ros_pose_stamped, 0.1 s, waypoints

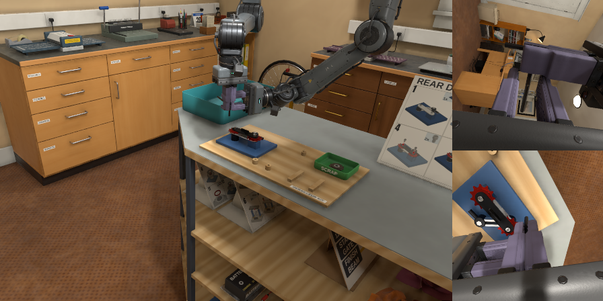R 441 -24 1027, 0 0 -100, 91 -42 0, 4. L 422 -50 1028, 91 -42 0, 0 0 100, 27. Base. Camera 1254 641 1409, -69 -56 -46, -65 76 4
right_pose: {position: {x: 0.4412, y: -0.0237, z: 1.0275}, orientation: {x: -0.843, y: -0.538, z: -0.002, w: 0.000}}
right_gripper: {position: 0.0043}
left_pose: {position: {x: 0.4219, y: -0.0505, z: 1.0279}, orientation: {x: 0.597, y: 0.379, z: 0.380, w: 0.596}}
left_gripper: {position: 0.0265}
base: {forward: 0.0000, left: 0.0000, turn_left: 0.000}

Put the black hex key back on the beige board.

right_pose: {position: {x: 0.4411, y: -0.0239, z: 1.0276}, orientation: {x: -0.839, y: -0.545, z: -0.001, w: 0.002}}
right_gripper: {position: 0.0000}
left_pose: {position: {x: 0.4218, y: -0.0502, z: 1.0287}, orientation: {x: 0.598, y: 0.381, z: 0.377, w: 0.596}}
left_gripper: {position: 0.0000}
base: {forward: 0.0000, left: -0.0004, turn_left: -0.001}
